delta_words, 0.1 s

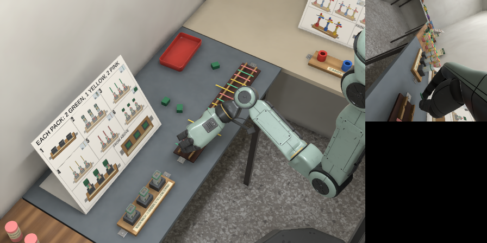R 19 1387 1002, -52 83 20, -61 -20 -77, 0, tips 19 46 148, 22 66 150, 8 53 82, -13 49 74. Base. Camera 1449, 0 78 62, 100 -1 0

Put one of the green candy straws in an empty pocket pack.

R left 15 up 14 near 16 tipnear 7 cw 2 tipright 5 open 1t501502499i500498499m500500501r500500500 B500500500
